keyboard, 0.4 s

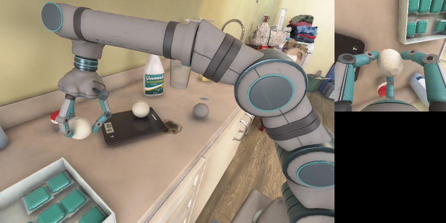R -249 337 402, -19 95 -25, -92 -26 -29, 64, tips 0 -43 178, 35 20 177, -36 20 177. Camera 446, 4 55 84, 100 -7 0

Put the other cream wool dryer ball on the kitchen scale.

> d69 f1 w58 x15 index 1 -1 1
